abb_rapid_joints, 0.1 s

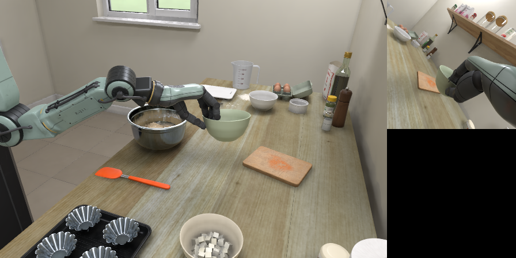R joints -17 2 117 22 -53 -32, 606 248 991, 50 22 -84, 60 62 52, 0, tips 21 45 148, 29 62 150, 6 61 149, -16 70 144. Torso joints 684. Camera 842 -465 1355, -32 83 -46, 93 37 2
MoveAbsJ [-17.1,1.6,117.2,22.0,-53.0,-31.5], vmax, fine, tool0;
g_MoveTo 0.0;
Set_thumb [20.8,45.1,147.9];
Set_index [29.2,62.0,150.0];
Set_middle [5.7,60.8,149.1];
Set_ring [-16.2,70.0,144.3];
Set_torso [683.7];

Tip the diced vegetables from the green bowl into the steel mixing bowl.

MoveAbsJ [-16.7,-1.4,122.3,29.1,-59.6,-40.5], vmax, fine, tool0;
g_MoveTo 0.1;
Set_thumb [23.8,76.9,133.0];
Set_index [25.3,40.8,139.7];
Set_middle [6.2,51.8,144.3];
Set_ring [-16.2,67.2,143.8];
